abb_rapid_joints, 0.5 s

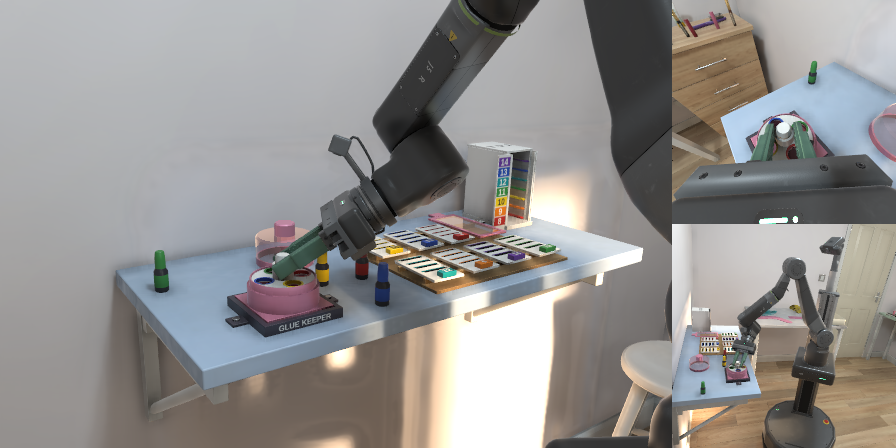R joints 63 40 94 79 49 59, 420 -378 67, 83 1 -56, 0 -100 -1, 26. Torso joints 441. Camera 400 375 333, -6 -96 -27, -100 6 1
MoveAbsJ [63.4,39.6,94.3,78.5,49.3,59.1], vmax, fine, tool0;
g_MoveTo 26.0;
Set_torso [441.2];

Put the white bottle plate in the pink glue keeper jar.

MoveAbsJ [63.6,40.8,94.4,79.6,49.1,57.4], vmax, fine, tool0;
g_MoveTo 0.1;
